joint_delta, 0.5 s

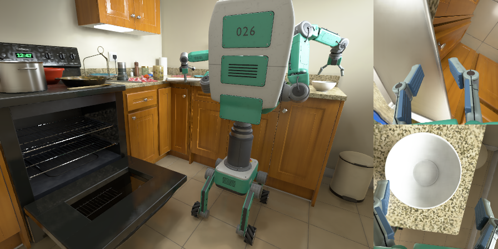R joints 161 -13 -41 96 37 -64 -47, 492 -442 1034, 34 0 -94, 0 -100 0, 116. L joints 125 -3 -99 118 -97 84 6, 293 659 940, 43 20 -88, -72 -52 -47, 42. Torso joints 97. Base. Camera -1238 -333 1105, 80 51 -32, 54 -84 2

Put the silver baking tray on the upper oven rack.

R500499500500500500500500 L481523517433522498537500 B482472510
